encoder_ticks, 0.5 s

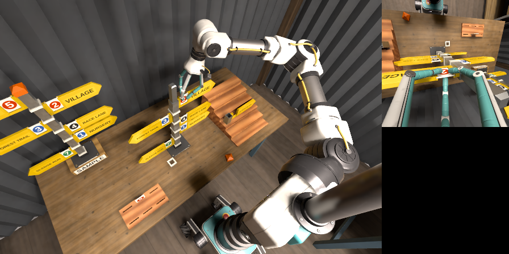R joints 102 41 -83 105 106 -85 7, 584 -73 426, 3 28 -96, 51 82 26, 18, tips 0 -16 200, 13 8 199, -13 8 200. Torso joints 353. Base. Camera 102 274 1104, 41 -34 -84, -60 -80 3
3211,2511,1101,3245,3249,1080,2127,18,0,-16,200,13,8,199,-13,8,200,353,0,0,2048

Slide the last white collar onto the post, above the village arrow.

3251,2531,1117,3326,3288,1046,2142,59,0,-36,200,31,18,200,-32,18,200,355,0,0,2048
